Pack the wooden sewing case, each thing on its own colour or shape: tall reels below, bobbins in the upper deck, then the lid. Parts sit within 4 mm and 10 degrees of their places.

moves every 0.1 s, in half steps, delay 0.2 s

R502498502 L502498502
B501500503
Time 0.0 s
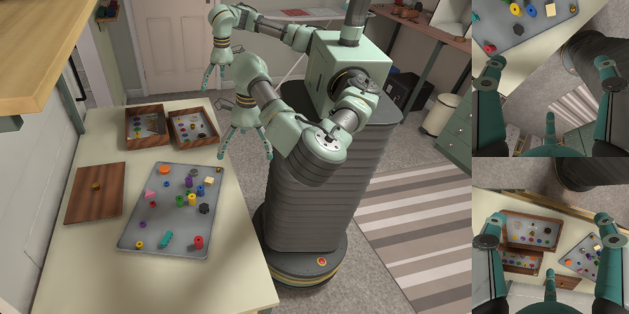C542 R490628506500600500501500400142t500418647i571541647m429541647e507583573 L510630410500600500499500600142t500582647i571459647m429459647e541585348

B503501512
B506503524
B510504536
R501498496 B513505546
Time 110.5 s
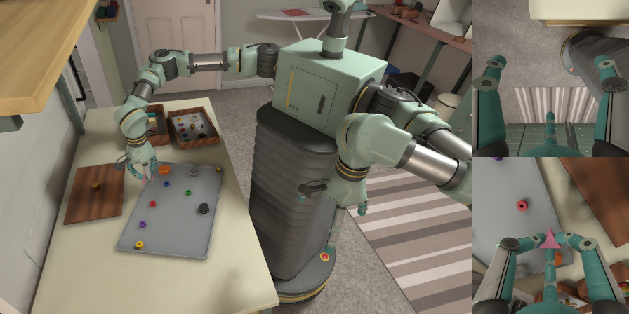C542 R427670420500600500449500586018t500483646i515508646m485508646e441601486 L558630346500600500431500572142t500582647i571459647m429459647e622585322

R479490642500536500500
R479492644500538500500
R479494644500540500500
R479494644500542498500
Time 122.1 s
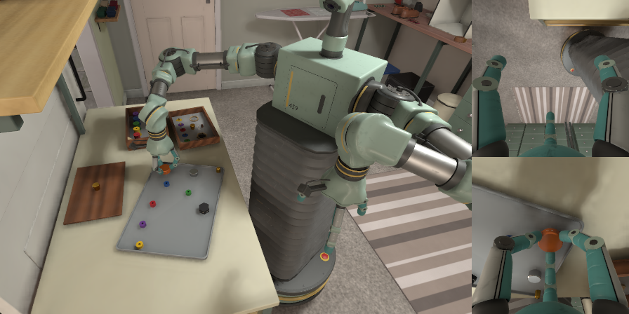C542 R436684442500600500531500595034t500476646i521512646m478513646e444608510 L558630346500600500431500572142t500582647i571459647m429459647e622585322

R484434544500508500500
R472430573500516500500
R462436600500526500500
R454446621500534500500
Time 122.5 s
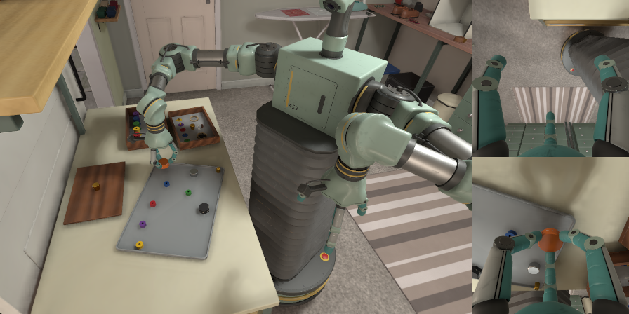C542 R435676445500600500532500595034t500476646i521512646m478513646e445605514 L558630346500600500431500572142t500582647i571459647m429459647e622585322

R448456632500540500500
R447466638500542500500
R447476636500540500500
R450488629500538500500
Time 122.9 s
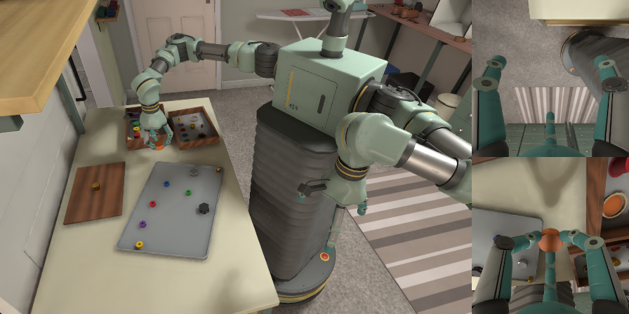C542 R428667462500600500548500588034t500476646i521512646m478513646e450600529 L558630347500600500431500572142t500582647i571459647m429459647e622585322

R457506613500532500500
R463526594500524500500
R475548569500516500500
R484562546
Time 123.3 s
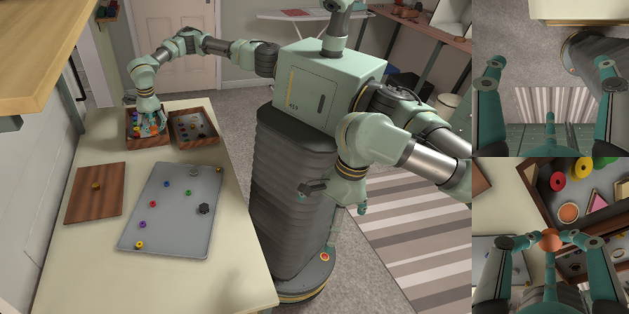C542 R420665482500600499565500576034t500476646i521512646m478513646e457598542 L558630347500600500431500572142t500582647i571459647m429459647e622585322

R493562525
R498548512502502502500
R501530504
R502514502
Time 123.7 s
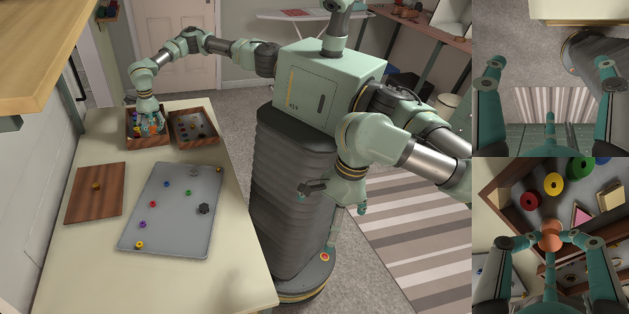C542 R416674492501600499570500571034t500476646i521512646m478513646e460600545 L558630347500600500431500572142t500582647i571459647m429459647e622585322

R502504500
hold
hold
hold
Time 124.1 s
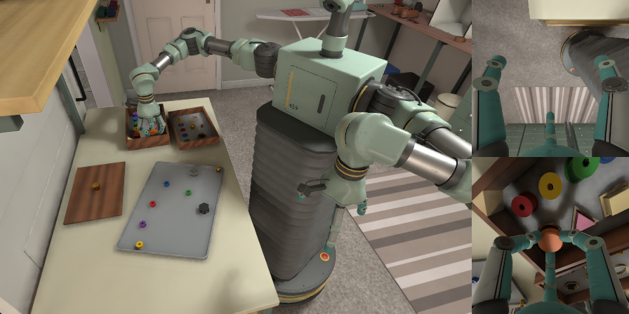C542 R416678492500600500570500571034t500476646i521512646m478513646e459600545 L558630347500600500431500572142t500582647i571459647m429459647e622585322

hold
hold
R504496499
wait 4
R500500500
R500504498
R500510498
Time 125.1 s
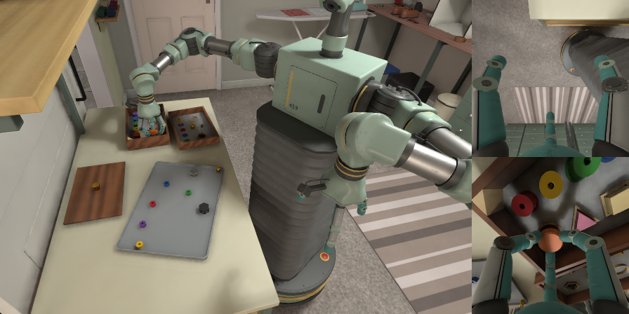C542 R416678492500600500570500571034t500476646i521512646m478513646e459600545 L558630347500600500431500572142t500582647i571459647m429459647e622585322

R502512498
R502512500
R502510500
hold
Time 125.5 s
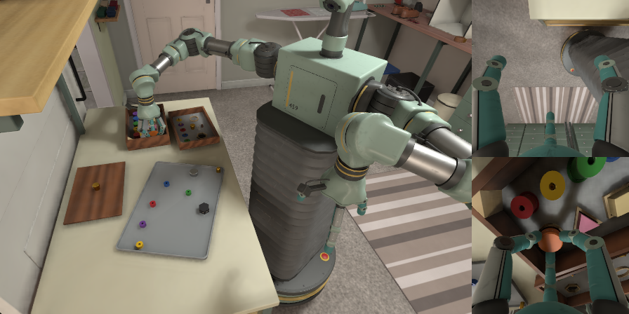C542 R416680492500600500570500571034t500476646i521512646m478513646e459601544 L558630347500600500431500572142t500582647i571459647m429459647e622585322

hold
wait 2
Rt500506498i492495497m508495497
Rt500501500i499500500m501500500
Rt500498500i501501500m499501500
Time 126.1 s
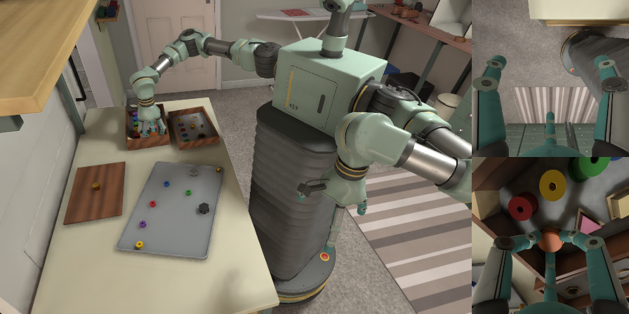C542 R416682492500600500570500571034t500476646i521513647m477513646e459601544 L558630347500600500431500572142t500582647i571459647m429459647e622585322

Rt500497500i502501500m498501500
Rt500496500i503501500m497501500
Rt500495500i505503500m495502500
Rt500496500m497502500
Rt500497500
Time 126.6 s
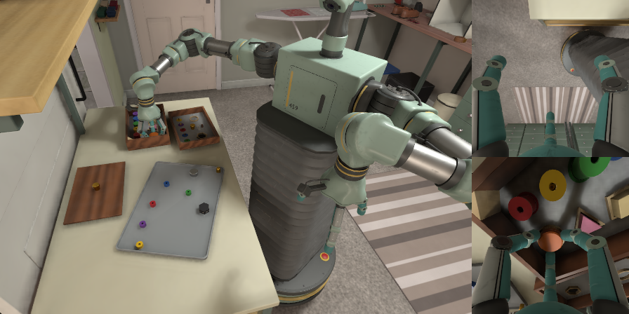C542 R416682492500600500570500571041t500472647i524514647m475515647e459601544 L558630347500600500431500572142t500582647i571459647m429459647e622585322

hold
Ri501500500
Rt500496500i504502500m497502500
R502494500
R502490500
R502484500i501500500
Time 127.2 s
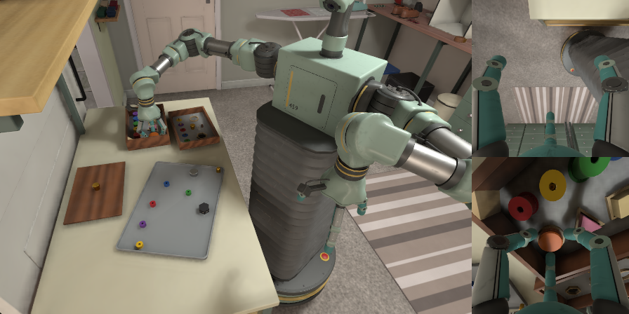C542 R416682492500600500570500571050t500467647i529517647m472517647e459601544 L558630347500600500431500572142t500582647i571459647m429459647e622585322

R502474500m499500500
R504464501
R510454503t500505500i495497500m504497500
R519446509
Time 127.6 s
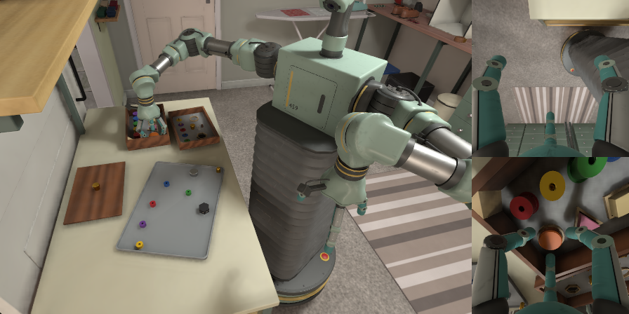C542 R416680492500600500570500571056t500464647i531518647m469518647e459601544 L558630347500600500431500572142t500582647i571459647m429459647e622585322

R538446517t500505500i495497500m505497500
R561448528t500505500i495497500m505498500
R583458541t500503499i496498499m503498499
R604470550t500507498i491495497m509495497e567488572 Le496500499
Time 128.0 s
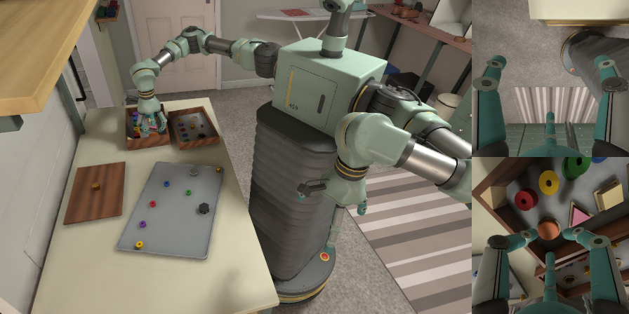C542 R418673493500600500570500571046t500469647i527515647m473515647e461599547 L558630347500600500431500572142t500582647i571459647m429459647e622585322

R620482556t500502499i497498499m503498499
R627494559t500505499i493496498m507496498
R623504559t500498502i503502502m497502502
R614514554e583492560
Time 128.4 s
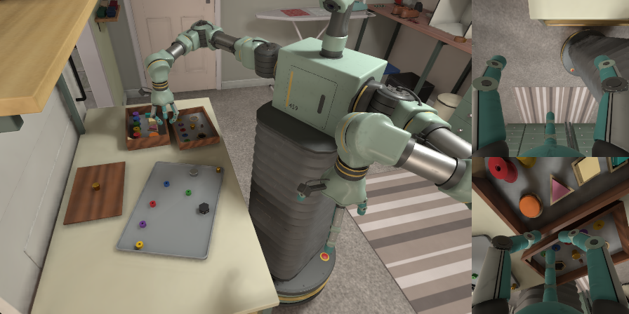C542 R432667500499600500570500571032t500475645i520511645m480512645e471596558 L558630347500600500431500572142t500582647i571459647m429459647e622585322

R595524543t500497501e568498548
R570534532i502501500e547500528
R544534520
R523530511
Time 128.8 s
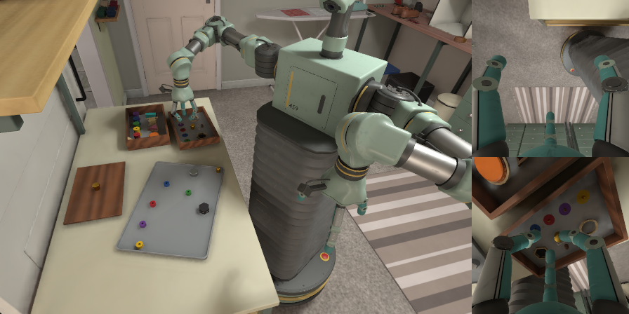C542 R451669509499600500570500571036t500473647i522513647m478513647e485595568 L558630347500600500431500572142t500582647i571459647m429459647e622585322

R511520506
hold
hold
R502500500
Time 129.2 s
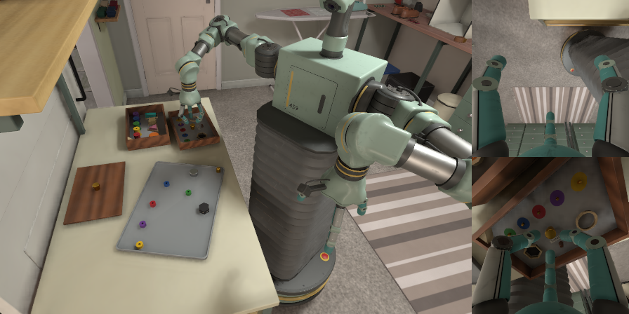C542 R456675511500600500570500571037t500473647i523513646m477513647e488595570 L558630347500600500431500572142t500582647i571459647m429459647e622585322

hold
hold
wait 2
R500484500
R496474503500498500500m501499500
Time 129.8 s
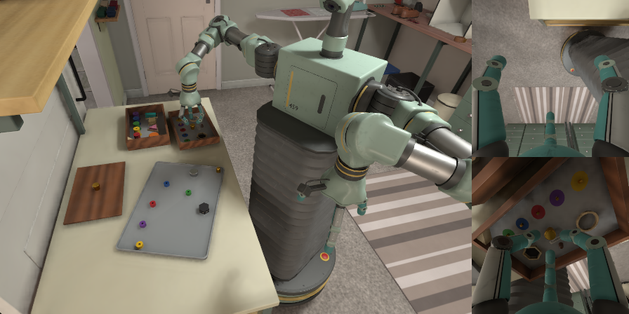C542 R456675511500600500570500571037t500473647i523513646m477513647e488595570 L558630347500600500431500572142t500582647i571459647m429459647e622585322

R478466511500492502500t500504499i495497499m505497498
R457468520500482502500t500502500i499499500m501499500
R438472528501470504500t500504499i495497498m505497498
R423478534503460504500t500500501i501501501m499501501
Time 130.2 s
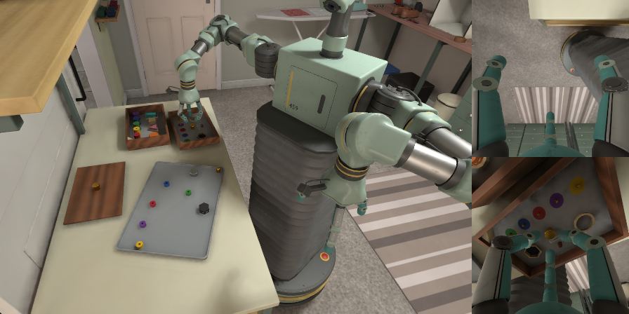C542 R454672512499600500569500573033t500475646i521512646m479512646e489594570 L558630347500600500431500572142t500582647i571459647m429459647e622585322

R421482536503454506500e485498492
R423486534503450508500
R427488533503450508500
R431490531505450509500
